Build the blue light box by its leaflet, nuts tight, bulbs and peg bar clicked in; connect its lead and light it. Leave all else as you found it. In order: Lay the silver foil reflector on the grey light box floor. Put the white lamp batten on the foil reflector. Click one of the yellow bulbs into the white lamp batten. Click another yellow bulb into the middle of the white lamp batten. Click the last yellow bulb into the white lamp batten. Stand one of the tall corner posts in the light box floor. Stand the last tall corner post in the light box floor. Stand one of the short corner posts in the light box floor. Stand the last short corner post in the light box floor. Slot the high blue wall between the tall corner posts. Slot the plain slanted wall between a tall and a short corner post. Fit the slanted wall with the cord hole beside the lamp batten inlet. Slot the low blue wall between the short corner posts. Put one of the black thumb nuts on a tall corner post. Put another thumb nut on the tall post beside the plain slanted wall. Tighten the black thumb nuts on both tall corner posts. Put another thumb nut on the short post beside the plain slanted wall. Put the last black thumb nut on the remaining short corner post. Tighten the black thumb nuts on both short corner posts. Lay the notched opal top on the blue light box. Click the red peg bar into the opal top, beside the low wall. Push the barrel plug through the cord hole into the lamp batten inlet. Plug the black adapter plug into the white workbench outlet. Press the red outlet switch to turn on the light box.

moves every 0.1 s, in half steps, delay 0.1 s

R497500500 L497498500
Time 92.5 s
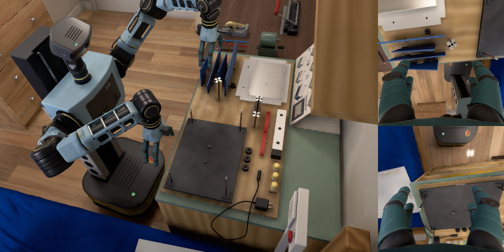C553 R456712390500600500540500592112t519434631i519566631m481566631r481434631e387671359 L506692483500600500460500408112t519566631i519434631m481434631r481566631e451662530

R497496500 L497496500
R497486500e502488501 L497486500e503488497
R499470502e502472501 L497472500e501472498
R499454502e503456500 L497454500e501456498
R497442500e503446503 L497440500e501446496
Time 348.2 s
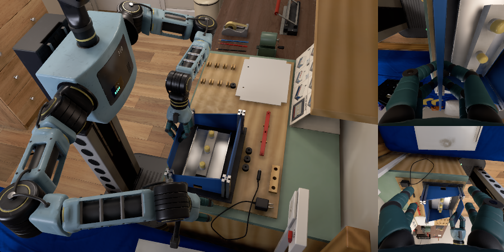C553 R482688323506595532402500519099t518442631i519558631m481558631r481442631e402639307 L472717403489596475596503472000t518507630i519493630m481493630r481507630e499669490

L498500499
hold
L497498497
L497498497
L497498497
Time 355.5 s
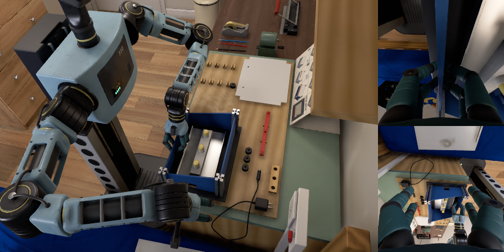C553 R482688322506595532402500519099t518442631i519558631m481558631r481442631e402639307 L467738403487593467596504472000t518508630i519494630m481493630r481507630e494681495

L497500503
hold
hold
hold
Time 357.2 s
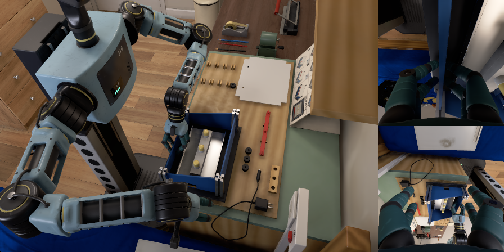C553 R482688323506595532402500519099t518442631i519558631m481558631r481442631e402639307 L466738403487593467596504472010t518513630i519487630m481487631r481513630e494681495

L499490502
L499486502t501503501i500499501r500500501
Lt501499500
Lt500497500
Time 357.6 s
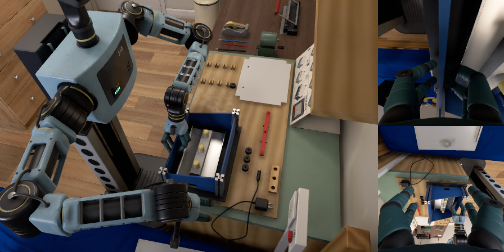C553 R482688323506595532402500519099t518442631i519558631m481558631r481442631e402639307 L466737403487593467596504472019t518519631i519484631m481484631r481516631e494681495

hold
hold
hold
R502472510t500506500i500493500m500494500r500506500 L500468503t500506500i500494500m500494500r500506500
R511452522t500512500i500487500m500488500r500512500 L502436507t500518500i500483500m500482500r500518500
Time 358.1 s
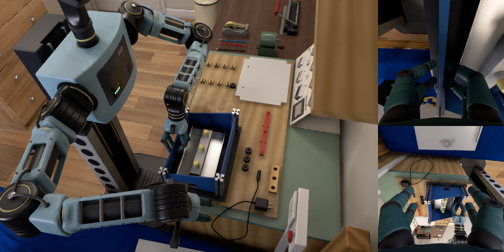C553 R482688323506595532402500519099t518442631i519558631m481558631r481442631e402639307 L466736403487593467596504472017t518517631i519483631m481484631r481516631e494680495

R531462551500502500500t500512500i500487500m500488500r500512500 L518412528500502500500t500528500i500472500m500471500r500529500
R552494581500504500500t500512500i500488500m500488500r500511500 L537408553500504500500t500534500i500465500m500464500r500536500
R567520601497506500500t500512500i500488500m500488500r500511500 L558420578i500473499r500527499
R574532612497506500500t500512500i500488500m500488500r500511500e582470520 L571432594500506500500t500513499
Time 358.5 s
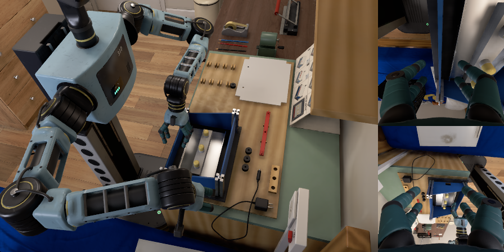C553 R486683329506595531402500520073t518456631i519545631m481545631r481454631e407636308 L469724406487593466596503472071t518545632i519458632m481458632r481542632e496675499

R574536615498508499500t500512500i500488500m500488500r500511500e585472525 L579440603
R571538615498508499500t500512500i500488500m500488500r500512500 L579442606500506497500
R573538613498510499500t500505500i500495500m500490500r500511500 L579444606500506497500
R573536613498510499500t500504500i500495500m500495500r500505500 L579446606
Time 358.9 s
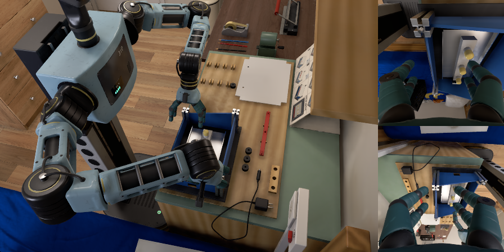C553 R499688347507595529403499524043t518471631i519531631m481531631r481467631e421631312 L481713422486593466595503469099t518558631i519443631m481443631r481557631e494667517

R573536613498510499500t500501500i500499500m500499500 L581446607500506500500
R573538613498510499500t500505499i500493499m500494499r500506499 L581446607500506500500
R573538613497512497500t500501500i500497500m500498500r500503500e598496572 L582444605500506500500
R575538613497512497500t500504499i500493498m500493498r500507498 L580444604501506498500
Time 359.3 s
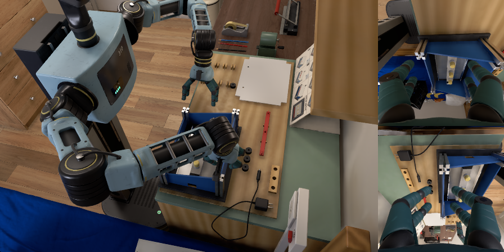C553 R511695365507596528404499529035t518475631i519526631m481526631r481474631e437630320 L495704439486593466594502466100t518558631i519442631m481442631r481558631e486660532

R574538612497512497500t500499500i500500501m500501500r500499500 L580444604501506498500
R574538612498510499500i500501500r500499500 L579444606501506498500
R574538612498510499500 L579444606501506498500
R572540611500508497500i500501500 L579444606500506497500
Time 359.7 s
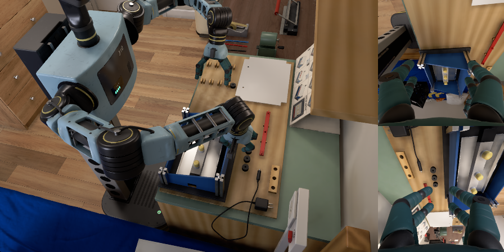C553 R526702386508596525407499536031t518476631i519524631m481524631r481476631e456632339 L510694459486593467593501463100t518558631i519442631m481442631r481558631e477654542

R566556603500508497500 L579446603
R556574587500508497500 L577448602501504498500
R537598559 L569452590
R519614531 L559462576e508486496
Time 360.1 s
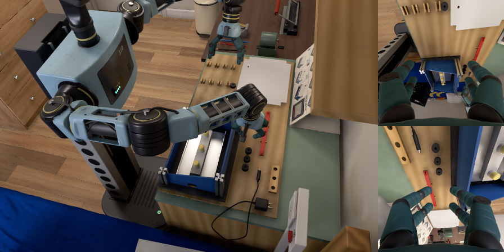C553 R536710400509597524408499539032t518476631i519524631m481525631r481476631e465638352 L522686474486593466592500460100t518558631i519442631m481442631r481558631e475652544

R505614509498502496500 L539484553501502498500
R498602499 L522508531
R497578497 L507514513
R497558497
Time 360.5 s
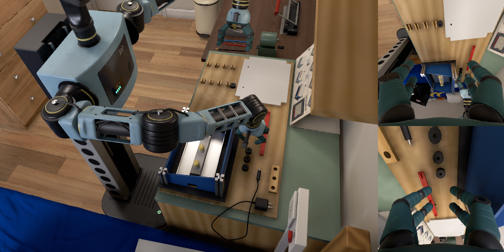C553 R538728405510597524409499540032t518476631i519524631m481525631r481476631e468649359 L530683484485593467591500459100t518558631i519442631m481442631r481558631e476650543

R497534497 L499504502
R496518499
hold
hold
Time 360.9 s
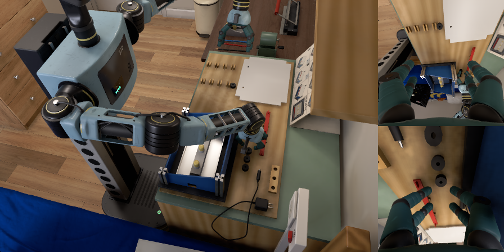C553 R538736404511597523409500541032t518476631i519524631m481525631r481476631e468654361 L530685485485593467591500459100t518558631i519442631m481442631r481558631e475650543

hold
hold
R498498499
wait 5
R495498496 L495496496
L497496495
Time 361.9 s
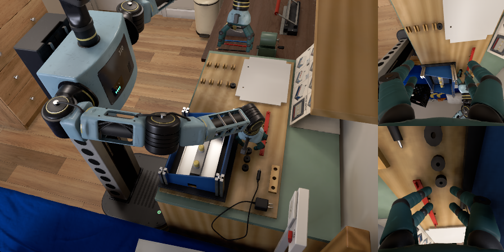C553 R538736404511597523409500541032t518476631i519524631m481525631r481476631e468654361 L530685485486593467591500459100t518558631i519442631m481442631r481558631e475650543

hold
hold
hold
R495514496502500501500
R495528496
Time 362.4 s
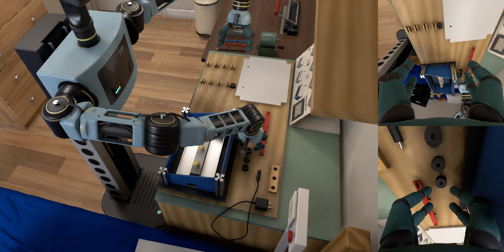C553 R538736404511597523409500541032t518476631i519524631m481525631r481476631e468654360 L530684484486593467591500459100t518558631i519442631m481442631r481558631e476650543

R495534496
R497530497
R497520497
hold
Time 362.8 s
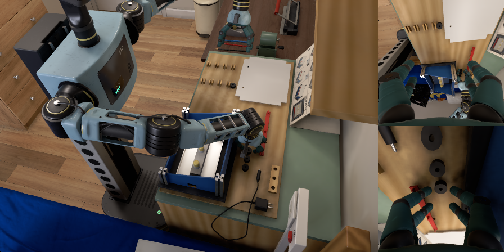C553 R538741404510597524409499541032t518476631i519524631m481525631r481476631e468658362 L530684484486593467591500459100t518558631i519442631m481442631r481558631e476650543

hold
hold
Rt500504500i500496500m500495500r500504500
hold
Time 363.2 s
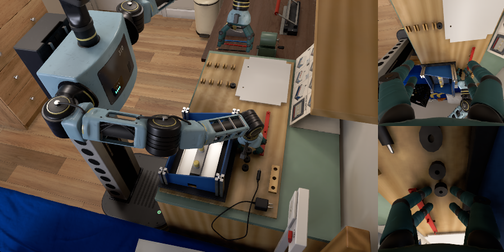C553 R538742404510597524409500541032t518476631i519524631m481524631r481476631e467659362 L530684484486593467591500459100t518558631i519442631m481442631r481558631e476650543

Rt500504500i500496500r500504500
Rt500504500i500496500m500495500r500504500
Rt500504500i500496500r500504500
Rt500504500i500496500m500496500r500504500
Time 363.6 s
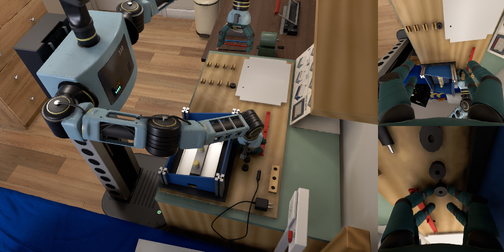C553 R538742404510597524409500541022t518481631i519519631m481518631r481482631e467659362 L530684484486593467591500459100t518558631i519442631m481442631r481558631e476650543

Rt500499500i500501500m500495500r500504500
Rt500499500r500504500
Rm500495500r500504500
Rm500495500r500504500
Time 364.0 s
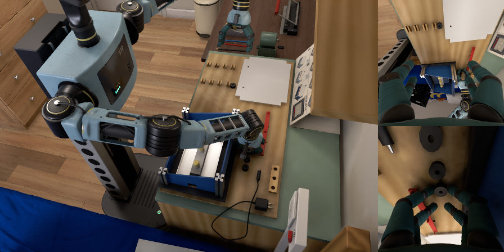C553 R538742404510597524409500541023t518481631i519520631m481514631r481486631e467659362 L530684484486593467591500459100t518558631i519442631m481442631r481558631e476650543

Rr500504500
Rm500495500r500504500
Rm500495500r500504500
Rm500495500r500504500
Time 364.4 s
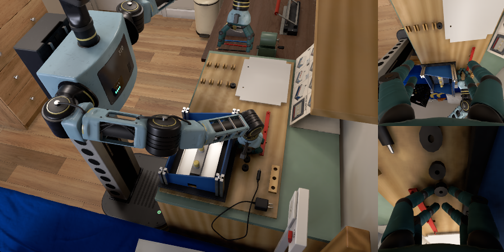C553 R538742404510597524409500541023t518481631i519520631m481507631r481491631e467659362 L530684484486593467591500459100t518558631i519442631m481442631r481558631e476650543

Rr500504500
Ri500499500m500499500r500501500
Rt500507498i500490497m500490495r500509496
Rt500513496i500481493m500482490r500518491
Rt500516494i500476490m500477486r500523487
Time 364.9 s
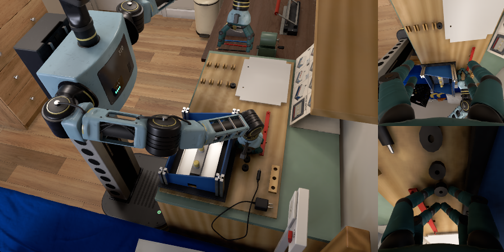C553 R538742404510597524409500541021t518481631i519519631m481505631r481492631e467659362 L530684484486593467591500459100t518558631i519442631m481442631r481558631e476650543

Rt500510496i500484494m500484491r500515491
R496498499t500505498i500491497m500490495r500509495
hold
hold
R497468497
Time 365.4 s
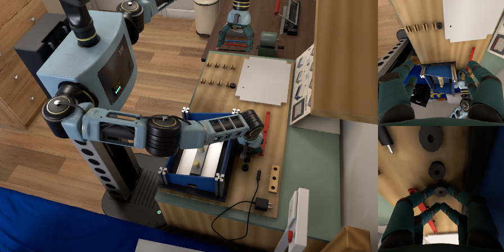C553 R538742404510597524409500541019t518482630i519517630m481504630r481493630e467659362 L530684484486593467591500459100t518558631i519442631m481442631r481558631e476650543

R497434497
R496396499
R494374495t500507498i500490497m500489495r500511495e494420472
R484366482t500509497i500487495m500487493r500513493 L496498499
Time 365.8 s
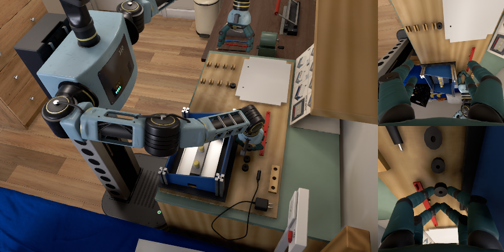C553 R538734404511597524409500541019t518482630i519517630m481504630r481493630e467653359 L530684484485593467591500459100t518558631i519442631m481442631r481558631e476650543

R471370466t500510496i500485494m500485491r500516492
R451392440t500512496i500482493m500482490r500518491
R436416417t500513495i500480491m500480488r500520489
R423442398t500514495i500478490m500479487r500522488
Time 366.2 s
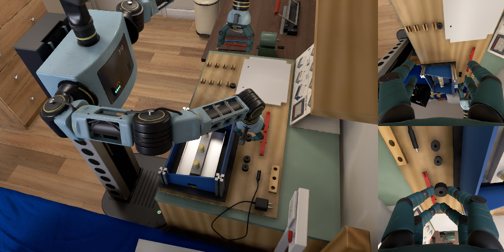C553 R535713399511597523409501541018t518483630i519517630m481504630r481493630e464638350 L530684484485593467591500459100t518558631i519442631m481442631r481558631e475650543

R416460391
R413472388500500503500
R414476391e413480414
R422480400e417486427
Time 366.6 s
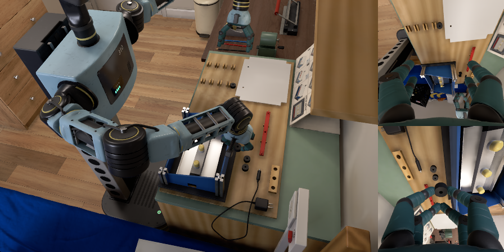C553 R522705382512596524409501541018t518483630i519517630m481504630r481494630e451631332 L530684484485593467591500459100t518558631i519442631m481442631r481558631e475650543

R433484414e426492442 L497498500500500500500
R448490434
R463496454 L498500499
R477500471
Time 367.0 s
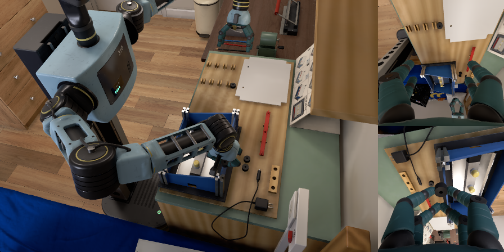C553 R511702367511596524409500541018t518483630i519517630m481504630r481494630e438629321 L530684484485593467591500459100t518558631i519442631m481442631r481558631e475650543

Rt500511496i500481492m500482490r500518490
Rt500507498i500488496m500488494r500511494
Rt500505499i500491497m500491496r500509496
hold
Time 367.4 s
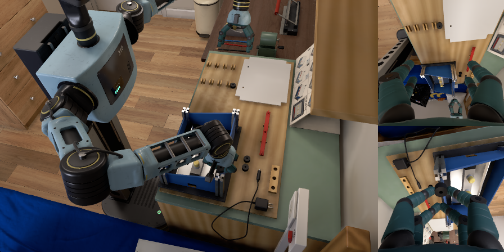C553 R508702364510597524409500541018t518483630i519517630m481504630r481493630e435629319 L530684484485593467591500459100t518558631i519442631m481442631r481558631e476650543

hold
Rm500490495
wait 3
R492502488
R488506480
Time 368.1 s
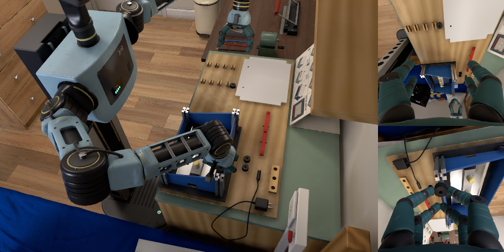C553 R508702364510597524409499541019t518482631i519517630m481504631r481493630e435629319 L530684484485593467591500459100t518558631i519442631m481442631r481558631e476650543

R488512477
R491516482
hold
hold
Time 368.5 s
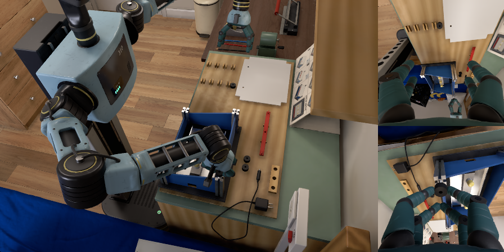C553 R507704361510597524409499541019t518482631i519517630m481504631r481493630e434631318 L530684484485593467591500459100t518558631i519442631m481442631r481558631e476650543

hold
R497500500
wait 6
R497502500
R498506499
